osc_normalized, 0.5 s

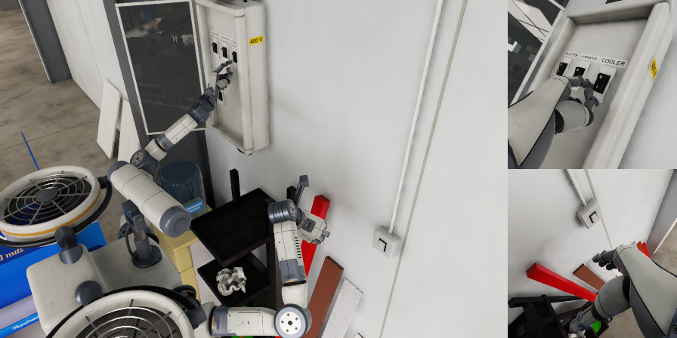R 499 -144 1584, 38 67 -63, 56 -71 -42, 96, tips 15 -12 123, 21 106 124, 4 106 125, -13 107 122, -28 104 102. L 625 409 1838, 99 -7 -8, -10 -82 -57, 0, tips 33 -78 94, 28 -110 121, 6 -40 64, -10 -38 59, -22 -37 55. Camera -107 -783 2412, 45 68 -58, 81 -58 -5

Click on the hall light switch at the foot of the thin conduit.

[0.000, 0.000, 0.000, 0.000, 0.000, 0.000, -1.00, 0.000, 0.000, 0.000, 0.000, 0.000, 0.000, 0.000, 0.000, 0.000, 0.000, 0.000, 0.000, 0.000, 0.000, 0.000, -0.174, 0.003, 0.005, 0.000, 0.000, 0.000, 1.00, 0.000, 0.000, 0.000, 0.000, 0.000, 0.000, 0.000, 0.000, 0.000, 0.000, 0.000, 0.000, 0.000, 0.000, 0.000]
